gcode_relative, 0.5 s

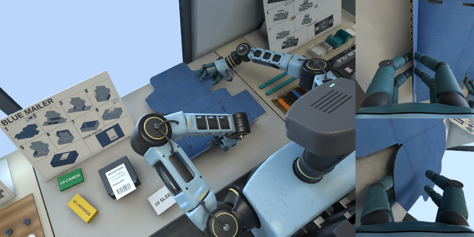R 663 -116 822, 28 78 -56, 16 54 83, 40, tips 19 -28 131, 19 28 131, -19 28 131, -19 -27 131. L 350 7 834, 28 -1 -96, 96 0 28, 0, tips 19 5 129, 19 -7 130, -19 -7 130, -19 5 131. Base. Camera 20 343 1752, 48 -22 -85, -51 -86 -6

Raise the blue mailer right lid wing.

T1 G91 G1 X-1.4 Y-2.0 Z0.7 A0.0 B0.0 C0.0 S39.7
T1 M100 (thumb) -0.1 -0.6 -1.0
T2 G91 G1 X-1.1 Y-2.0 Z0.4 A0.1 B-0.2 C0.0 S0.0
T2 M100 (thumb) 0.0 0.5 1.3
T2 M100 (middle) 0.0 0.2 -0.9
M100 (base) -1.0 -0.7 0.0
